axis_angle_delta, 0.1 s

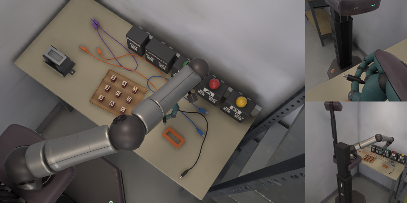R 463 -243 200, -42 -33 -85, -62 78 0, 2, tips 18 34 106, 19 57 108, 7 45 63, -10 43 56, -22 41 51. Camera 183 -386 1461, 24 16 -96, 58 -81 0

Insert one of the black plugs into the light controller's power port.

position: 2.5 1.1 2.7; rotation: -0.09 0.08 0.99 20.1; gripper: 0.0; thumb: 0.0 0.2 -0.1; index: 0.1 -0.3 -0.2; middle: 0.0 0.0 0.2; ring: 0.0 0.0 0.2; little: 0.1 0.0 0.2
